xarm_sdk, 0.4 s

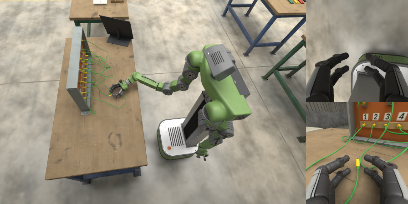R 681 -272 867, 85 42 -31, 44 -90 0, 34, tips 18 -25 146, 18 25 146, -18 25 146, -18 -25 146. L -147 274 411, -27 11 -96, 96 1 -27, 40, tips 18 28 147, 18 -28 147, -18 -28 147, -18 28 147. Base. Camera 544 537 2112, -14 -48 -87, -99 15 8
right.set_servo_cartesian([681.1, -271.9, 866.6, 179.8, -71.7, 26.2])
right.set_gripper_position(231)
right.move_thumb(18.4, -25.3, 146.2)
right.move_index(18.4, 25.0, 146.2)
right.move_middle(-18.4, 25.1, 146.4)
right.move_ring(-18.4, -25.0, 146.3)
left.set_servo_cartesian([-146.6, 274.3, 411.3, -164.1, -6.4, 88.5])
left.set_gripper_position(269)
left.move_thumb(18.4, 27.8, 146.6)
left.move_index(18.4, -28.0, 146.6)
left.move_middle(-18.4, -28.0, 146.6)
left.move_ring(-18.4, 27.9, 146.6)
base.move(0.0, 0.0, 0.0)

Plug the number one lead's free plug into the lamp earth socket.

right.set_servo_cartesian([713.7, -266.1, 866.0, 179.9, -71.6, 26.0])
right.set_gripper_position(232)
right.move_index(18.4, 24.7, 146.2)
right.move_middle(-18.4, 25.2, 146.5)
right.move_ring(-18.4, -25.6, 146.3)
left.set_servo_cartesian([-146.4, 274.3, 411.4, -164.0, -6.4, 88.5])
left.set_gripper_position(272)
left.move_thumb(18.4, 28.0, 146.6)
left.move_index(18.4, -28.4, 146.2)
left.move_middle(-18.4, -28.4, 146.2)
left.move_ring(-18.4, 28.3, 146.2)
base.move(0.0, -0.2, 0.0)
